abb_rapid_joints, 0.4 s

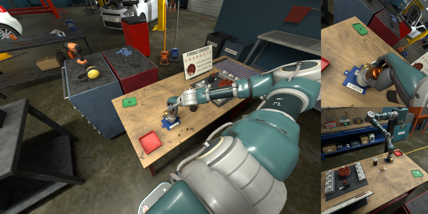R joints 13 97 -47 121 35 -34 68, 411 -383 992, 0 0 -100, 99 -11 0, 35, tips 15 22 123, 22 71 125, 4 74 125, -13 67 121, -28 69 110. Torso joints 836. Base. Head -38 50. Camera 112 -54 1553, 50 -39 -77, -62 -79 0
MoveAbsJ [12.6,97.2,-47.0,121.3,35.3,-33.7,68.1], vmax, fine, tool0;
g_MoveTo 35.5;
Set_thumb [15.1,22.0,123.4];
Set_index [21.6,71.2,125.1];
Set_middle [3.9,73.9,125.3];
Set_ring [-12.8,67.3,121.1];
Set_little [-27.5,69.5,109.5];
Set_torso [835.7];
Set_base [0.0,0.0,0.0];
Set_head [-38.0,50.1];

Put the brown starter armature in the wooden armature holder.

MoveAbsJ [12.8,98.0,-46.6,121.9,36.4,-33.9,67.8], vmax, fine, tool0;
g_MoveTo 19.8;
Set_thumb [18.9,58.3,110.4];
Set_index [20.2,49.4,118.6];
Set_middle [3.9,58.5,121.4];
Set_ring [-12.8,65.7,121.2];
Set_little [-27.5,67.6,109.5];
Set_base [0.1,-0.2,0.0];
Set_head [-37.9,50.0];
